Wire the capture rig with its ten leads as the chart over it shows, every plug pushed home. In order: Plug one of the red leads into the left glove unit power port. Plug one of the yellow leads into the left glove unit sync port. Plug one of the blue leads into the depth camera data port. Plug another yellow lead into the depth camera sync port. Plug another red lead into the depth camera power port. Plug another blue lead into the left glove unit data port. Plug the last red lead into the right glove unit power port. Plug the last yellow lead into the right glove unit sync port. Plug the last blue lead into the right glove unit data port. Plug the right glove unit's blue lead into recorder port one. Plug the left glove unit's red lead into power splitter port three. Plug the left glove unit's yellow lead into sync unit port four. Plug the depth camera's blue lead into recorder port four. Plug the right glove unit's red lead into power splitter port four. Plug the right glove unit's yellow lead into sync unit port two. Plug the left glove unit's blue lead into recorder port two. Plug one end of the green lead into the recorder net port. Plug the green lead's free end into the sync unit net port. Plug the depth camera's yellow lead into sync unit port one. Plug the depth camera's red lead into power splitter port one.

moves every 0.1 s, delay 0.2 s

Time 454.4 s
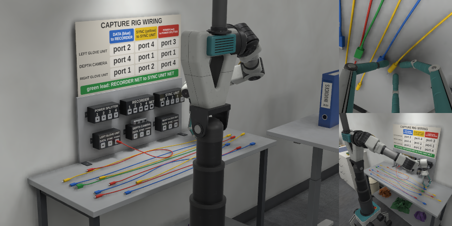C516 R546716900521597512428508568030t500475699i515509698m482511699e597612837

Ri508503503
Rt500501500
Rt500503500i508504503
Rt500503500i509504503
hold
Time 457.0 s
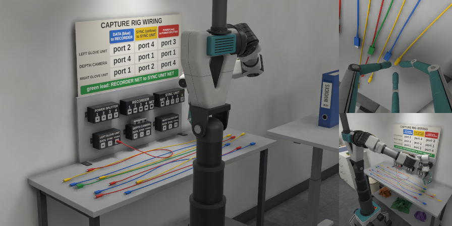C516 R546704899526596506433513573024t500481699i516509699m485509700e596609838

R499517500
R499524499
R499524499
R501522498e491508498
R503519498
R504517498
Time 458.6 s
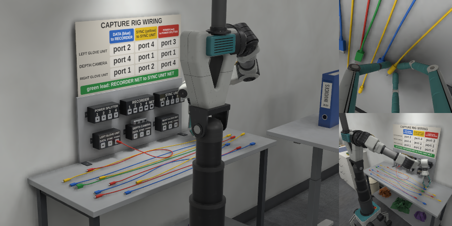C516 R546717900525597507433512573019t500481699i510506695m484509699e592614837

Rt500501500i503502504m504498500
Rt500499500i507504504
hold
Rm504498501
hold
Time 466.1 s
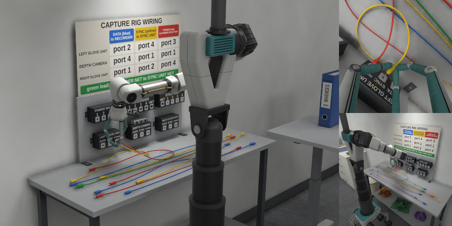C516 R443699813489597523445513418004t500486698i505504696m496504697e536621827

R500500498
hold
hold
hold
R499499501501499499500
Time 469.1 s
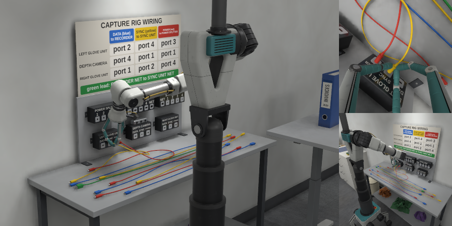C516 R438699817482593531445516418004t500487698i506504695m498504696e536621827

R494496505t501526489m525477482
R497497502t500527489i471482485m528481483
R500498499
R501499498
hold
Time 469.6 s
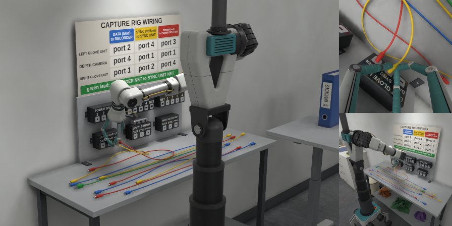C516 R438699818482593531444516418004t500487697i506505696m498505696e536621827

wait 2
R500498498t500514495i485491493m515489492
R501498498t500501500i500500501m501500500
R501499497t500499500i501500500m499500500
R502499496t500499500i501500500m499501500
R502498496t500499499i501500499m499500499
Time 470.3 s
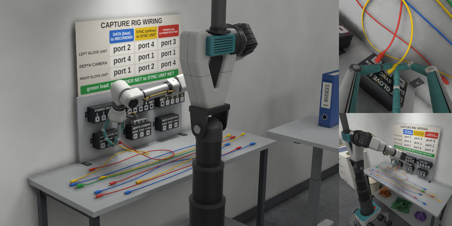C516 R438699818481593531444516418007t500486698i507506696m497506697e537622827

R503496496t500498500i502501500m499501500
R504492495t500497500i503501500m498501500
R505489495i504502501m496502501
R504491496t500498501i506503502m491503502
Ri506503503m490503502
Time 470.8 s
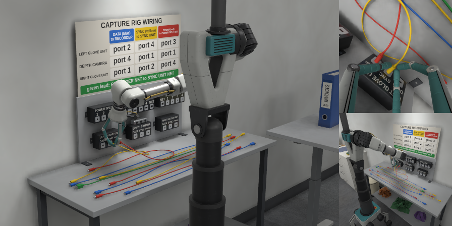C516 R439698816481593531445516418013t500482698i509507696m494507697e537621827

Rt500499501i505502502
Rt500499501i503501501m496501501
hold
hold
R505489491500496500500t500502499i498498499m503498499
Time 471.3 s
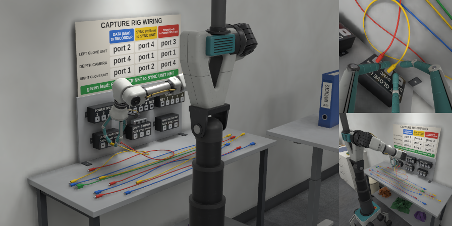C516 R440696816481593532445516418027t500480700i517510699m483510700e538621828

R509481483500491500500t500509497i489494497m512493496
R505478475500486499500t500504499i497498499m504497498
R497482470500483499500t500509498i490494497m511494497
R487488469500480498500t500495502i506504503m493504503
R480493468500478498500e484490499
R475496467500477499500e479490496
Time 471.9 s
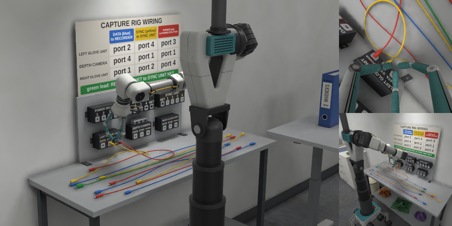C516 R441690807477593528459517410006t500489697i508505696m493504696e538618829

R471498464500476499500i503501500
R470500460500476499500
R470501458500476499500
R474503458500476499500
R478503461500476499500
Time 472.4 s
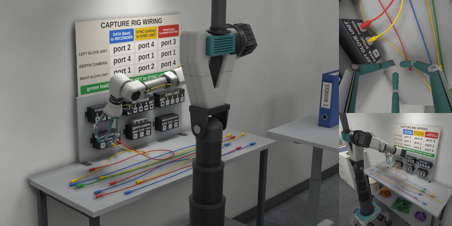C516 R429689792471594519493517402024t500481699i516509699m484509700e527615825

R481503461500476499500
R482504459500476499500
R482504457500476499500
R482505456500477499500
R484505458500477499500
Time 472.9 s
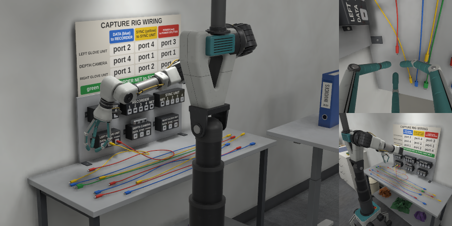C516 R420691776468594509525517405025t500481699i516509699m484509700e519614821

R485506461499476499500
R486507466499476499500
R487509469500477499500
R486514468500480499500
R485520466500484499500
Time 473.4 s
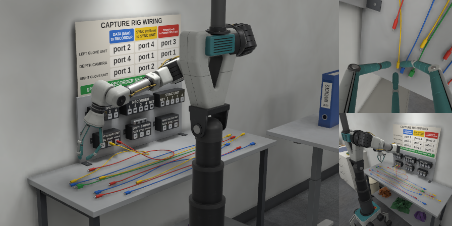C516 R413694756469595496560516421025t500481699i516509699m484509700e508612812

R487524471500487500500
R490524479500489500500
R495516488
hold
R500502498500499500500
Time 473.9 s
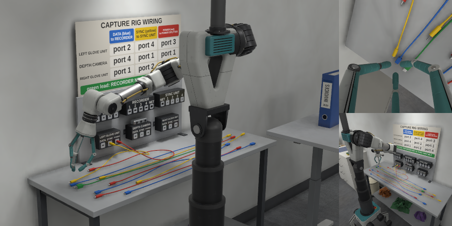C516 R408703744472595489576515437025t500481699i517509699m484509700e502614803

hold
hold
R500499499
R499502501
R496507504500499500500
R493512507500498500500
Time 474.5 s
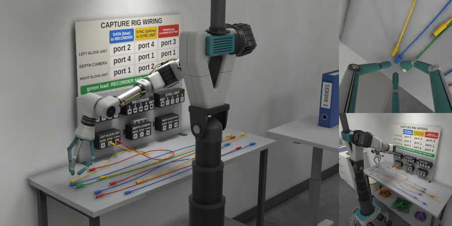C516 R408704744472595488577515438025t500481699i517509699m484509700e502615802

R492515508
R493517506
R495517504
R497516502
R498513501
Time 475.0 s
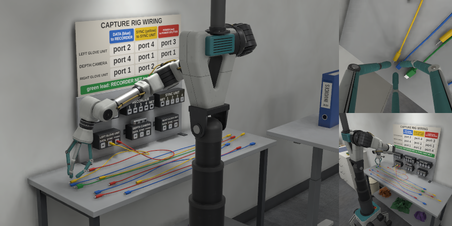C516 R405710747472595488578515440025t500481699i517509699m484509700e502617799

R498509501
R497505501
R496502503
R495500504
R495500504m499501500
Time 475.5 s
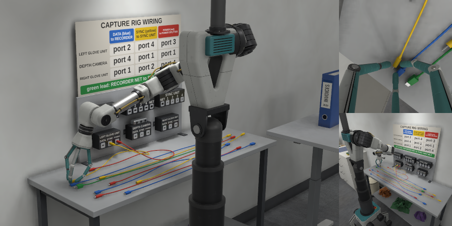C516 R404715748472595488578515439024t500481699i517509699m484509699e501618797

R496499503
R498496501
R500492499
R504486495
R509480491
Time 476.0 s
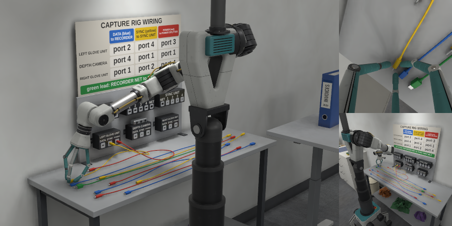C516 R402715749472595488578515439025t500481699i516509699m483510700e501618797

R513476486e502490513
R515475484
R514481486
hold
R504495496
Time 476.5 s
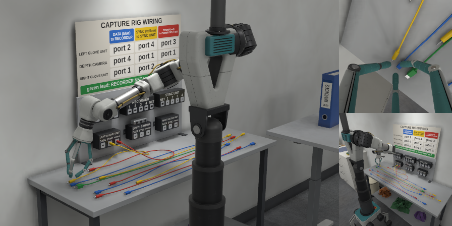C516 R406706745472595488578515439025t500481699i516509699m483510700e502614802

hold
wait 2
R500499498
R499499498
R499499498501501499500
hold
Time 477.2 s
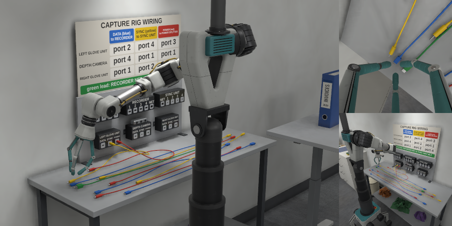C516 R408704744472595488578515439025t500481699i516509699m483510700e502614803

hold
R500500499500500500500
hold
hold
R501509499
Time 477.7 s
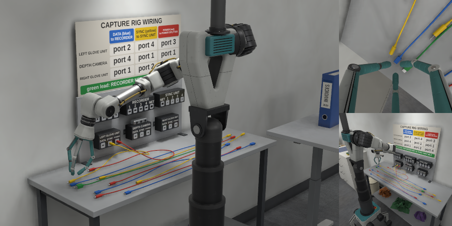C516 R408705744473596489578515439025t500481699i516509699m483510700e501614802

R501518499500500501500
R501525499
R501525499
R501523498
R500520498
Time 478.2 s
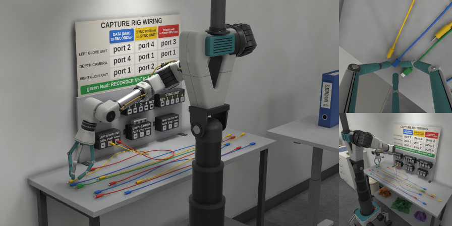C516 R408711744472595488578515439025t500481699i516509699m483510700e502616801

R500518498
R499516499
Ri504503503
R499511499i508505505
Ri511507506
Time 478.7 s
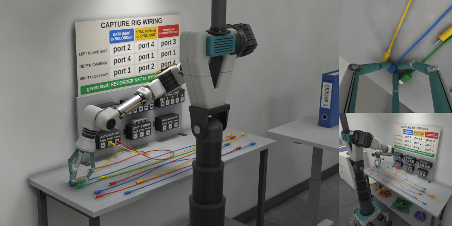C516 R408717744472595488578516439019t500481699i509505695m484510699e503620797

Ri513508507
Ri515509508
Ri517509509
Rt500505500i507504506m503498500
Ri505503505
Rt500501500i504502505m504498500
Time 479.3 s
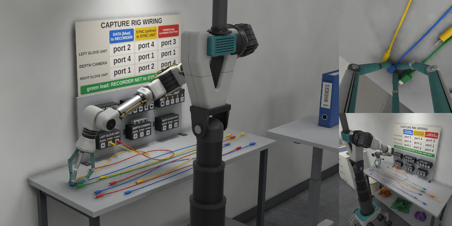C516 R408717744472595488578516439019t500481699i508505695m483510699e502620797

Rt500499500i509504505m504498501
hold
hold
R501510500500500499500i509506504m504498501
hold
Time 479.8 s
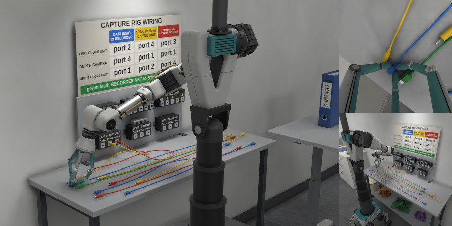C516 R408717743471595488578516439015t500482700i507504695m487507699e502621797

hold
Rm504498500
hold
hold
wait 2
Rm500501501
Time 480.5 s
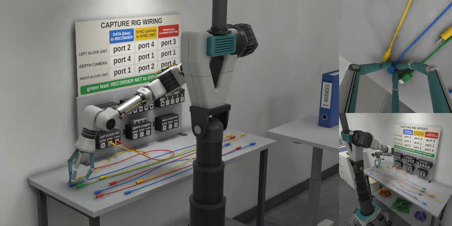C516 R408717743471595487578515439015t500482700i508503695m488507699e503621797

Rt500508498i499501502m508496498
Rt500515495i490496498m517491493
Rt500520492i483492494m525486489
Rt500519493
Rm520488492
R502507500
R502505500
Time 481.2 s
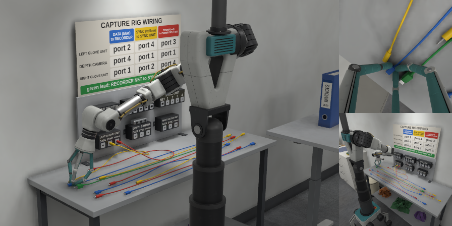C516 R407718743471595487578516439007t500485698i503504695m492505696e503621797

R502501500
R502496500
R502490500
R502484500
R501478499t500511497i495494498m511490495
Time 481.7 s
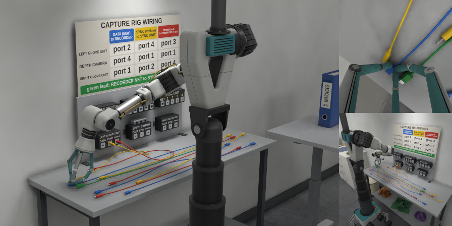C516 R407717743472595488578515439006t500485698i503504695m493506697e503620798

R500475500
R500474499i494494497
R500474499m510490495
R500479498
R500487498
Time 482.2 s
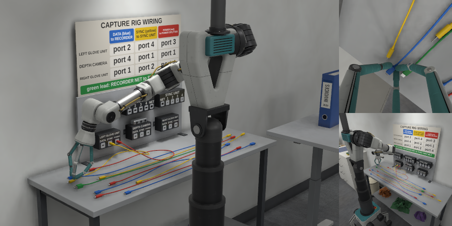C516 R408708744472595488578515439007t500485698i504504696m494506697e502616802

hold
R500498499
hold
hold
R508493508500504500500
R516487518500507499500m510489495
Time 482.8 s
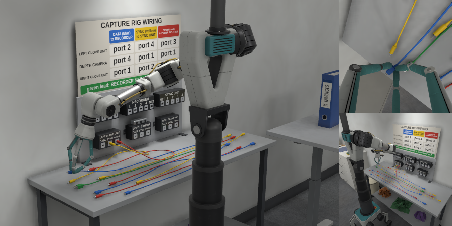C516 R408704744472595488578515439007t500485698i504504696m493506697e502614803

R525482531499510499500
R530481537499511499500e528491537
R531484538499513498500
R530488536499515498500
R529491534499518498500
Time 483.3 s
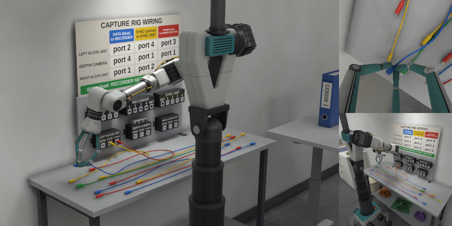C516 R416698755472595490570514430007t500485698i503504696m493505698e511612815

R529494535499521497500
R532495539498522497500
R535495544498523497500i493495497m510488494
R539495548499523497500
R540495548499523497500
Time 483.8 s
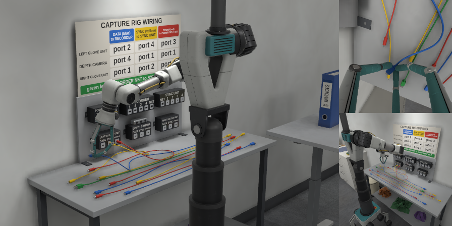C516 R427695770473596496550510414007t500485698i503504696m493505698e522612824

R540495549499522497500
R539495549498522497500
R539495549498523497500
R540495548499523497500e544491517
R540495549499523497500e543490515
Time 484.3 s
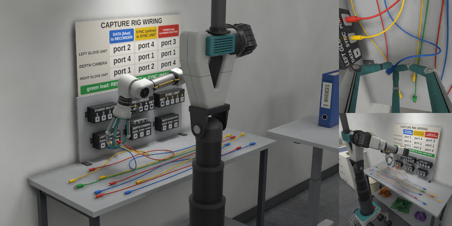C516 R446693794476597502516506401007t500485698i503504695m493505697e545611836

R539495549499522497500e543488514
R538495548498522497500
R537495547499523497500
R531496541499523497500
R525498536499522497500
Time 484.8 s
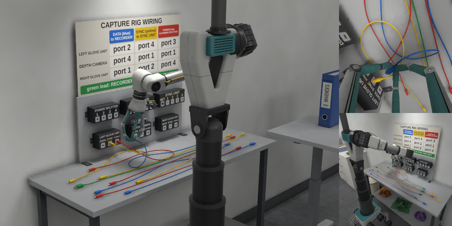C516 R463691817482598507482504402007t500485698i503504695m493505697e563607842

R518502535499518498500
R514506537499514498500
R505512536500510499500
R496516532500507499500
R490517523500505499500t501512496i494495497m510487494
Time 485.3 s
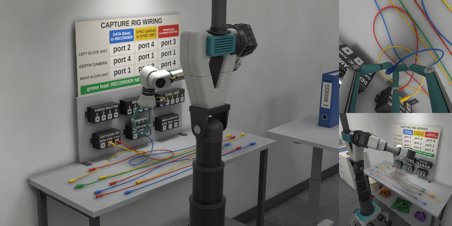C516 R473692834487599509455503411007t500485698i503504696m493505697e570605843

R488514515
R492508508501502500500
hold
R499500500
hold
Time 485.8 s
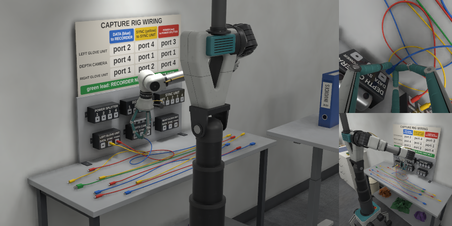C516 R469699843489599510450503414007t500484698i503504695m493505697e566607842

hold
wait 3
R499499499501499501500
R499499499502498501500
R498499498503497502500
R498498498503497502500
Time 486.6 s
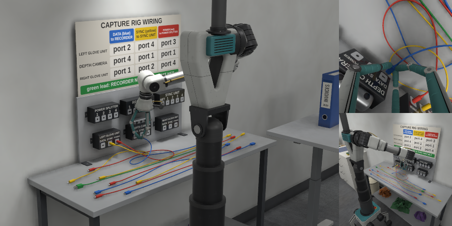C516 R469699843488599511450504413007t500484698i503504695m493505697e567608842

R497498500
R497499502
R496499503
R496499502
R496498502
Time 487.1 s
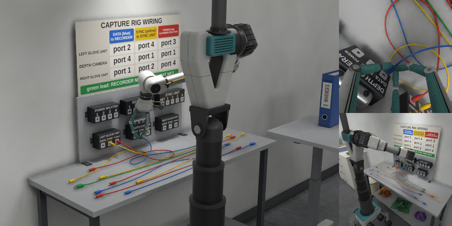C516 R468699844486598513453505412007t500484698i503504695m493505697e567608842

R497498502
R497497502
Rt501514496i492493497m512485493
Rt501516495i490492495m514484491
Rt501518494i487490494m516482490
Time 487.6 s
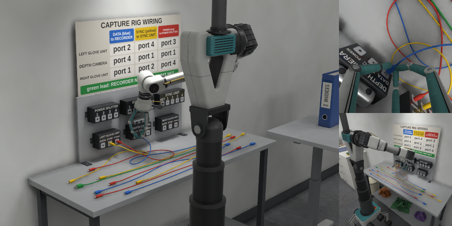C516 R467699845486598513453505412007t500484698i504504695m493505697e566608842

Rt501518494
Rt501518494
R498499501t501518494i488491494
R496498503
R495498504
R494497505
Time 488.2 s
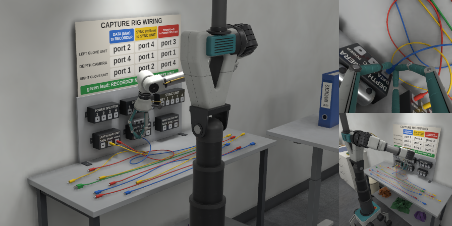C516 R467699845486598513453505412006t500484699i504503695m494504697e565608842

R492497506t501518494i486491494m514482491
R491496507t501518494m513482491
R490496507501499501500t501518494m512482491
R490496507t501518494i485492494
R492497506t502518494
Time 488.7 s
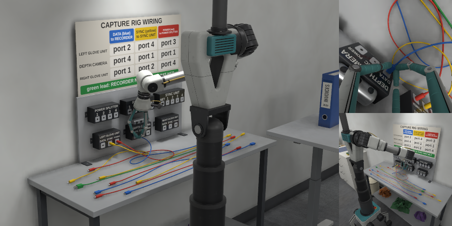C516 R466699846487598513453505412006t500484699i505503696m495505697e564608842

R493496506t502518494m511481492
R495497503i485490493m516488492
R499499499e504496502
R501500497e505496502
R501499497e504498501
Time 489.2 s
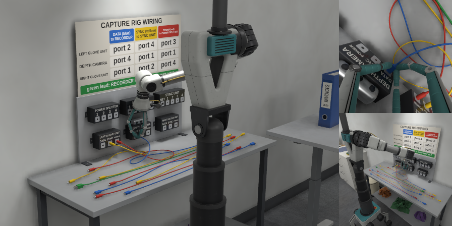C516 R465699846487598513453505412007t500485699i506505696m497506697e564607842

hold
hold
Ri487491494m516487491
hold
R500498498500500500500t500514496i490493496m513490494
R500499497t500505499i497498499m504497498
